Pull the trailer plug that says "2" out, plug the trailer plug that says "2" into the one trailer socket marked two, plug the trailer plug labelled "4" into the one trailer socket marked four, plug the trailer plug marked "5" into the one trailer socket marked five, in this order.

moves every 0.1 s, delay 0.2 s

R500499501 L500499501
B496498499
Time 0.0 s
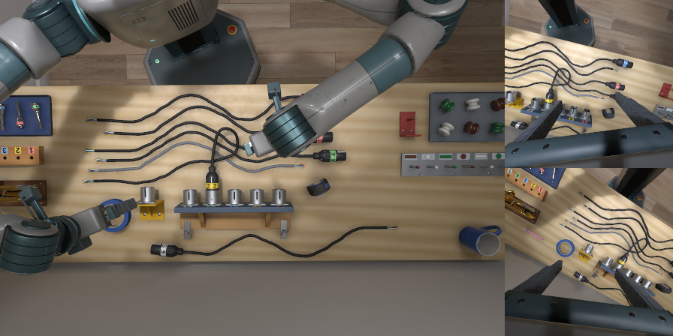C593 R410694215500600500593500537128e333643246 L513706260500600500593500537128e577651314

B486494495
B473489491
B462484487
B453480484
B447477482
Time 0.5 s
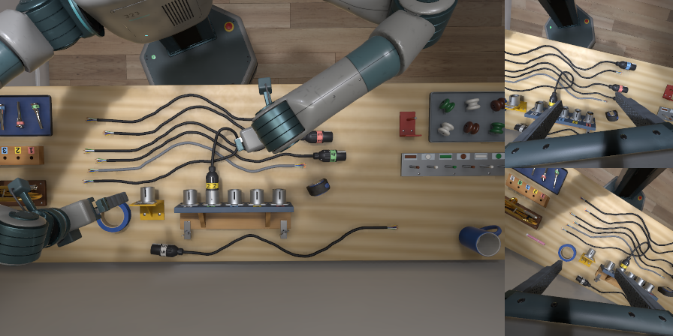C593 R396694226500600500594500534128e322643256 L500706268500600500594500534128e568651319

B445477482
B448478482
B455481484
B464485487
B475490491
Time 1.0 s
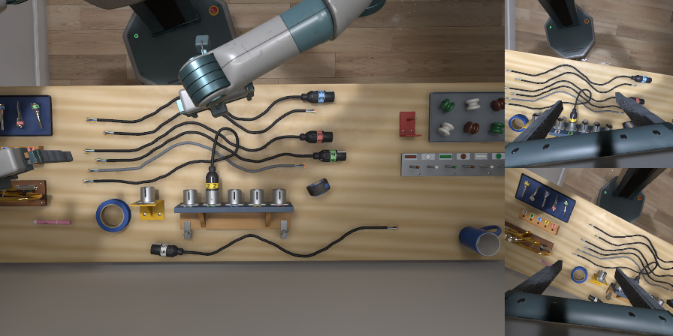C593 R365694250501600500596499528128e294643286 L472705285500600500596500528128e543651331

B488495496
L503501500
hold
hold
hold
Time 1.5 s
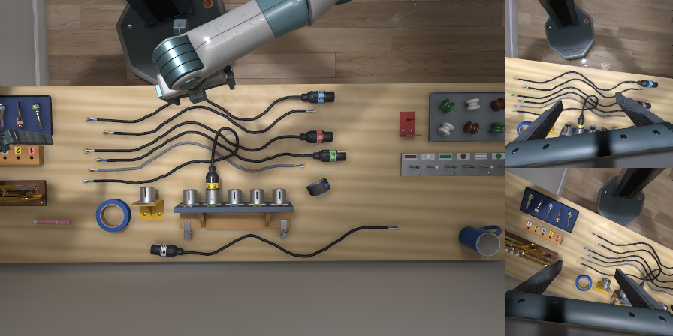C593 R362695253500600501596500527128e288643293 L469706287500600500596500527128e538651335

R498497505
hold
hold
hold
hold
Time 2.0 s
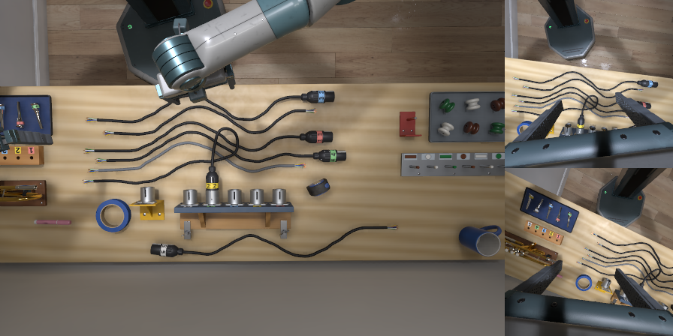C593 R361694254500600500596500527128e287643293 L468706288500600500596500527128e538651335

hold
hold
L500503496499501500460
L500508489497501500460
L499516479495503499460
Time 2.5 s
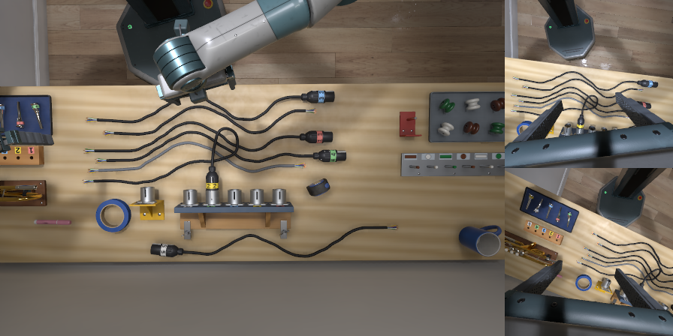C593 R361694254500600500596500527128e288643293 L468706288500600500596500527126e538651335

L499523470492504499480
L498530460489505498500
L498536453487506498500e495521483
L498539448486507498500e494523482
L498540445486507498500e494525482
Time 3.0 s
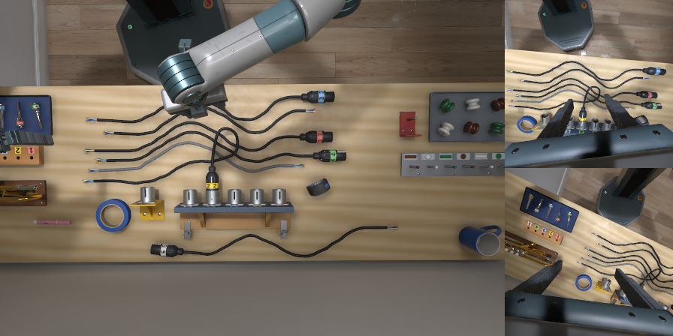C593 R361694254500600500596500527128e288643293 L467716274502599489598501522075e536657330

L497540444485507498500
L497540444485507498500
L497540444485507498500
L497540445485507499500
L497541447485507499500
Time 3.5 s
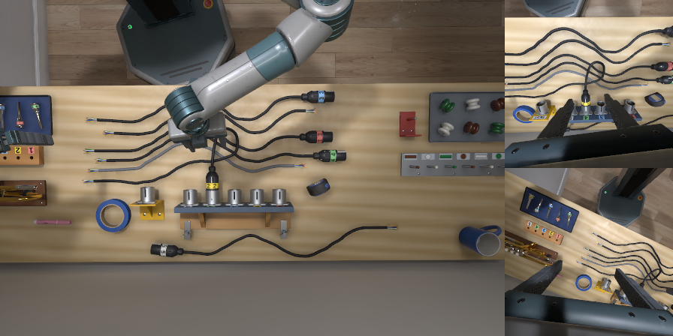C593 R361694254500600500596500527128e287643293 L466735248502595468599501510075e533668322

L498542450486507499500
L498540458488506498500
L498537467490504499500
L499530477492503499500
L499522485
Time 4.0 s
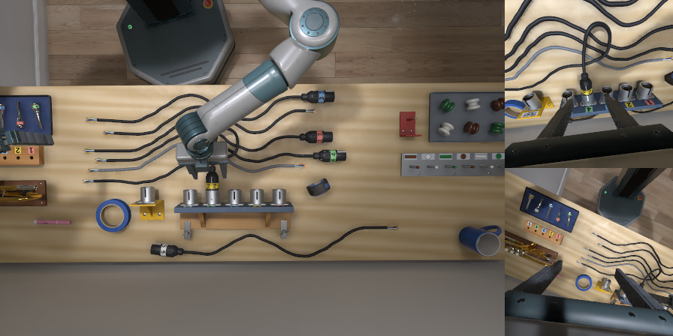C593 R361694254500600500596500527128e287643293 L465751231501589454600500502075e530682316

L500513493
hold
hold
L501499501499500500500
hold
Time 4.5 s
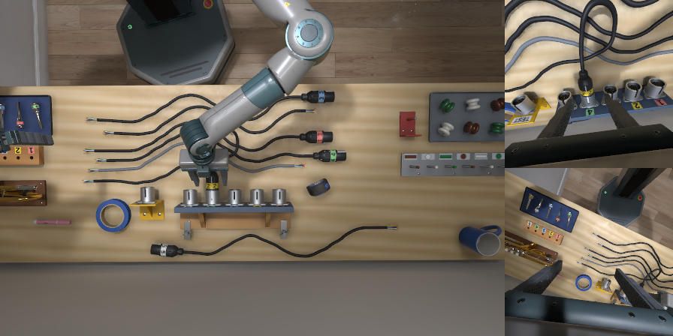C593 R361694254500600500596500527128e287643293 L465757227501587450600500501075e529686315

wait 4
L500498502
hold
hold
L501498501
hold
hold
L500504501500500500483e499502499
L499510501e499504499
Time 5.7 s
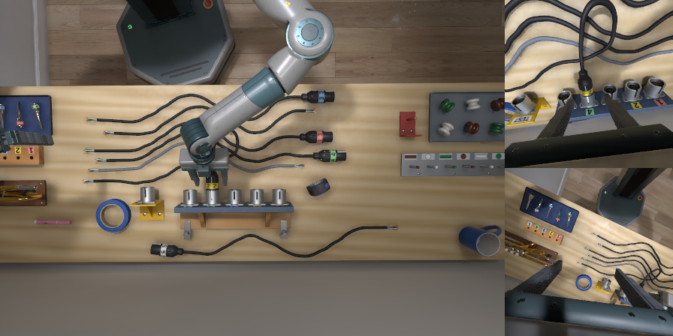C593 R361694254500600500596500527128e287643293 L465757227501587450600500501075e529686315

L498518500
L498523500
L498527499
L498527499
L499525498
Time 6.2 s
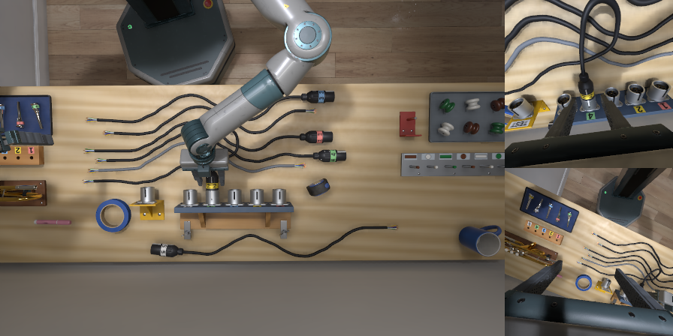C593 R361694254500600500596500527128e287643293 L464763227501587450600500501058e528690314

L499521497
L499517497
L499513497500501501500
L500509498
hold
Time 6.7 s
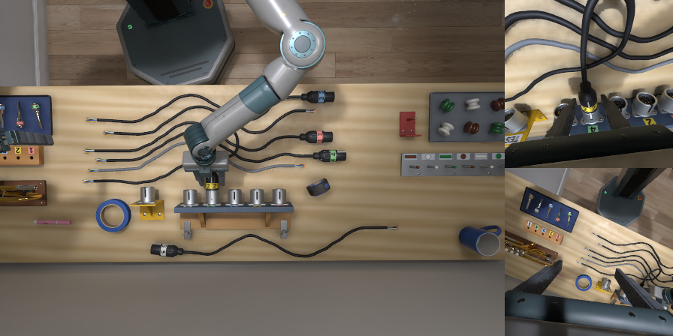C593 R361694254500600500596500527128e287643293 L464772225501587450600500501058e527695313

L500500501499500500500
L500499501
hold
L501499501500500500460
L501499501500500500460
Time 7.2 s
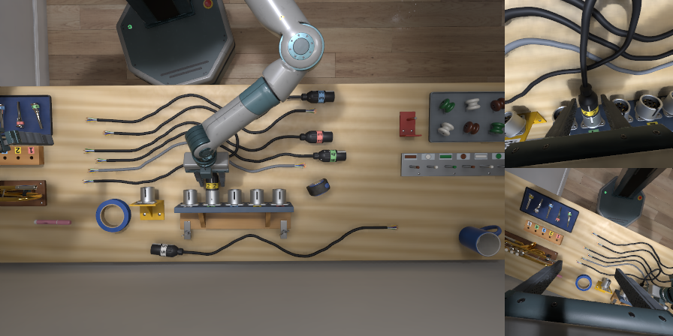C593 R361694254500600500596500527128e287643293 L464774224500586450600500500058e527696313

L501499501500500500460
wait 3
L500499505501500500500
L500500509502500500500
L500501514503500500500
L500501519504500500500
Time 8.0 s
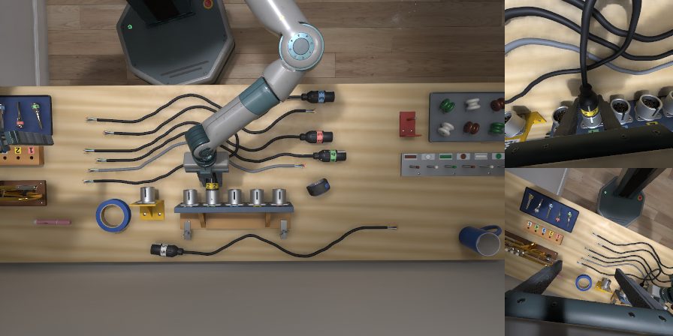C593 R361695254500600500596500527128e287643293 L464774224500586450600500500040e527696313

L500502523
L500502525
L500502524
hold
hold
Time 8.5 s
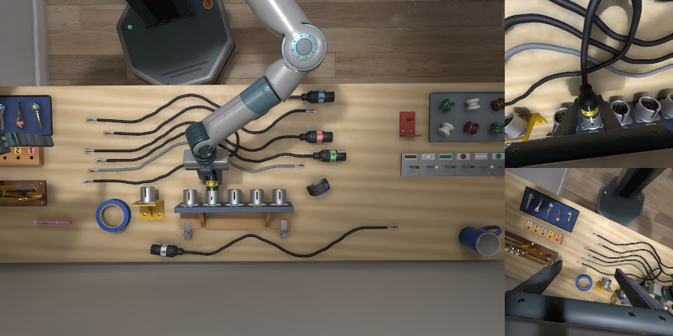C593 R361694254500600500596500527128e287643293 L464775230500587451600500500041e529696314

L501501500502500500500
hold
hold
hold
L500498505
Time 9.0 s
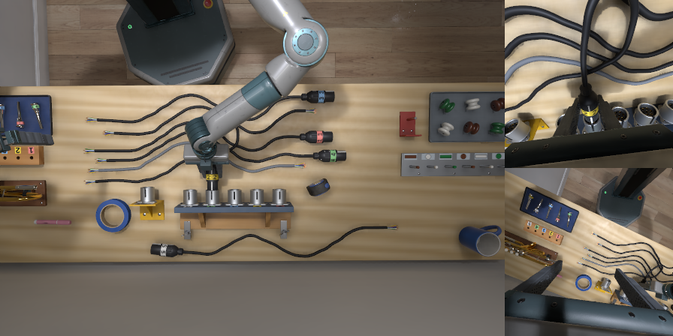C593 R361694254500600500596500527128e288643293 L464775232500589454600500500040e529696315

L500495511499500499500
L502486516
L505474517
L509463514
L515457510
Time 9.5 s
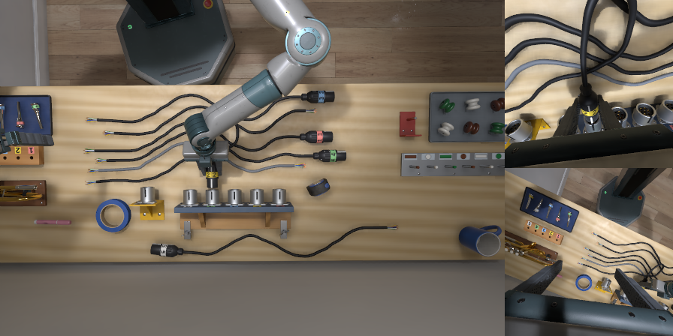C593 R361694254500600500596500527128e287643293 L465770236501588453600499500040e531694316

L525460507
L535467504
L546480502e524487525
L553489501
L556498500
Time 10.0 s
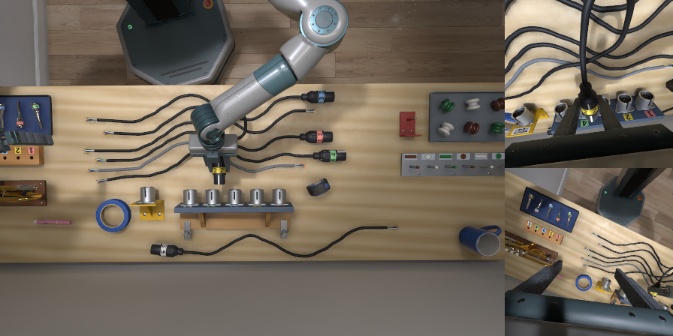C593 R361694254500600500596500527128e287643293 L475757238501588453600499500040e539685324

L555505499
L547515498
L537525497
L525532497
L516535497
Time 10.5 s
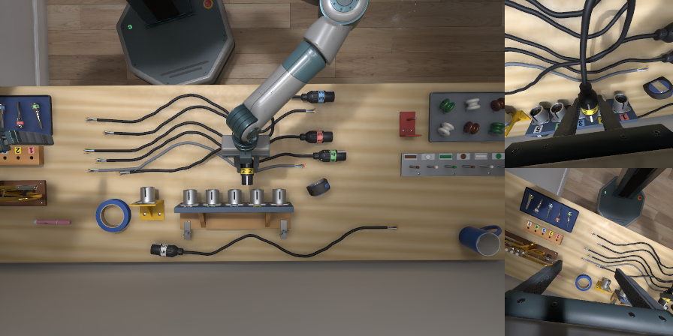C593 R362694254500600500596500527128e287643293 L496761237500588453600500500040e548688334

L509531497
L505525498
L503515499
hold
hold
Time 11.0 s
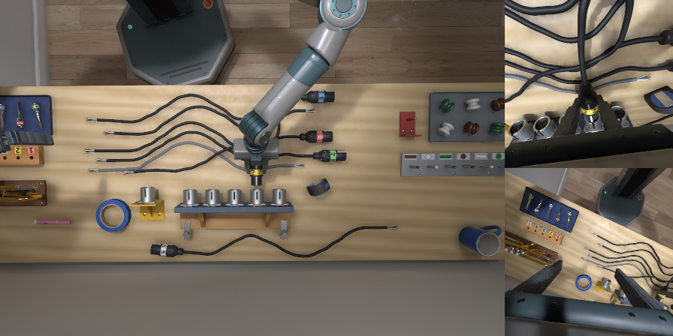C593 R362694254500600500596500527128e287643293 L501774235501588453600499500040e549694335

hold
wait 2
L500498497499500501500
L500497492
L500497489499501501500
L500498488499501501500
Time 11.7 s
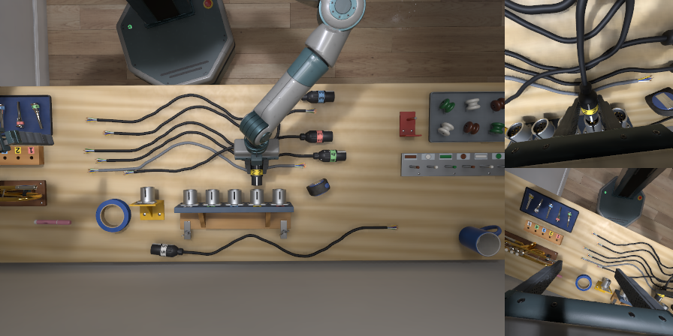C593 R362694254500600500596500527128e287643293 L501774235500588453600500500040e548695334

L499499489
L500499491
L500498494499500500500
L500498497
hold
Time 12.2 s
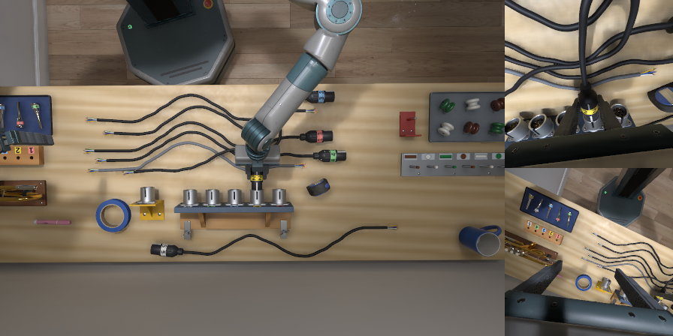C593 R362694254500600500596500527128e288643293 L501774230499588453600501500040e546695332

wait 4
L499498501
hold
hold
L499498496499500500500
L499498490498500500500
L499498485
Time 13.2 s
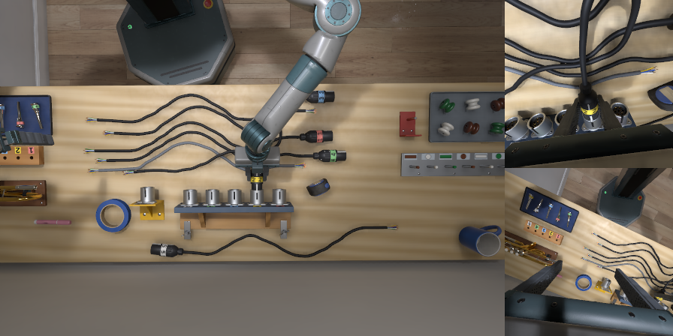C593 R362694254500600500596500527128e287643293 L501774229500588452600501500040e546695331

L499498483497500500500
L499497482496500500500
L499497480495500500500
L499497479495500501500
L500497476494500501500
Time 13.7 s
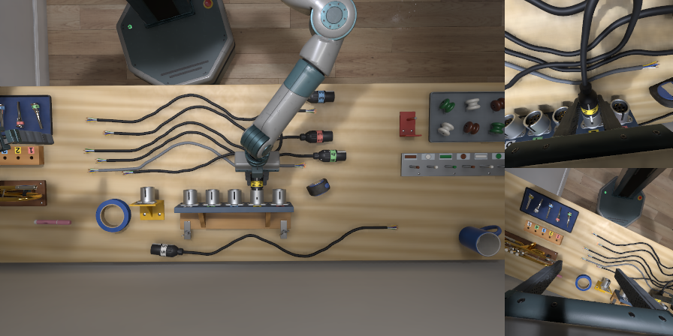C593 R362694255500600500596500527128e288643293 L501774225500587451600500500040e544696329

hold
L500497481
hold
hold
hold
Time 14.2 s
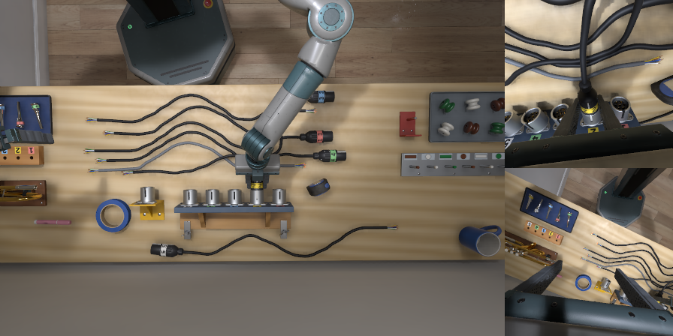C593 R362694255500600500596500527128e288643293 L501774223499587450600501500041e543697328

L499497486
L499497489497500500500
L499497494499501500500
L499497499501501500500e499495499
L499497504502501500500e499492498
L498498506503501500500e499494499
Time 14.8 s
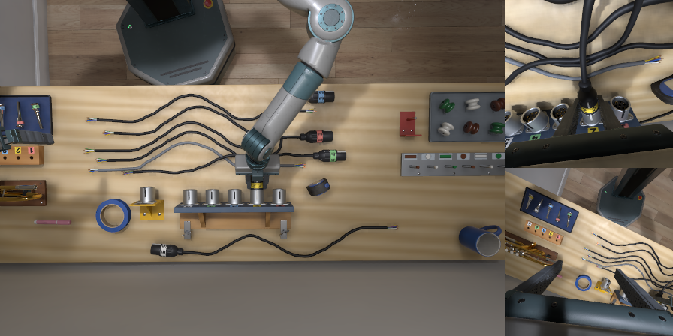C593 R362694254500600500596500527128e288643293 L501774222499587450600501500041e543697327

L498498506
hold
hold
hold
hold
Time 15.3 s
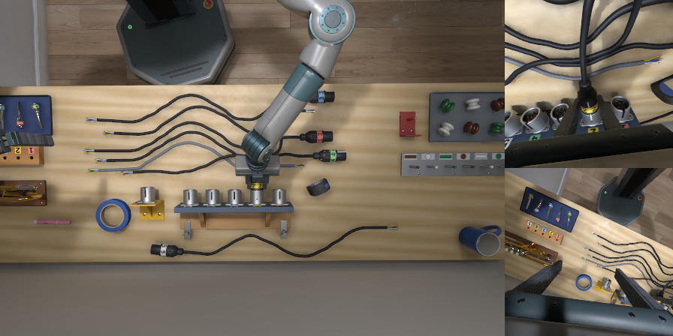C593 R361694254500600500596500527128e287643293 L501774223500587451600501500040e543695327

L500498502499500500500
hold
hold
hold
L500499501
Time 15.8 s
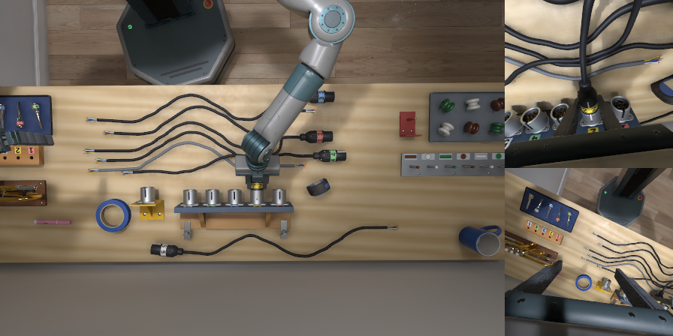C593 R361694254500600500596500527128e287643293 L501774223500587451600501500040e543695328

hold
hold
hold
L500499502500500500511
hold
hold
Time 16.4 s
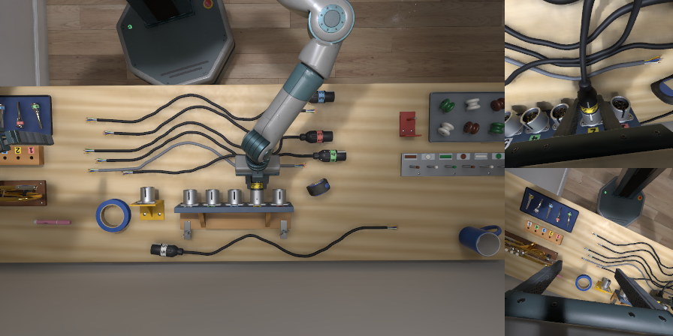C593 R361694254500600500596500527128e287643293 L501774223500587451600501500041e543695328

L500495504501500500500
L500489509502500500500
L500478515
L501468519501499500524
L505460518500496500500
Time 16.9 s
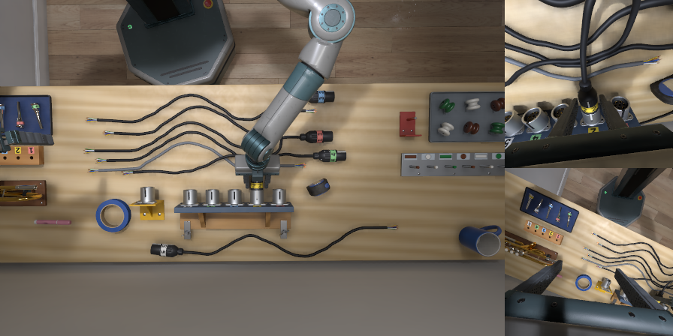C593 R362694254500600500596500527128e287643293 L501771225500588453600501500051e544693329

L512455515500492500500
L520460512500486501500
L526470510499481501500
L531481509499478501500
L533489509499477500500
